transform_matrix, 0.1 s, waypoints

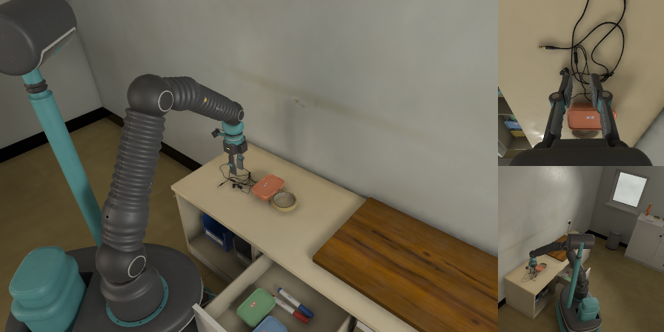R 357 455 466, 0 0 -100, 65 76 0, 26. Camera 399 -596 1282, 0 79 -61, 100 -4 -4
matrix: -0.761 0.649 0.004 0.357 0.649 0.761 -0.001 0.455 -0.003 0.002 -1.000 0.466; gripper: 0.026

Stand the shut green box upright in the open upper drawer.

matrix: -0.644 0.765 0.004 0.365 0.765 0.644 -0.002 0.459 -0.004 0.002 -1.000 0.460; gripper: 0.025
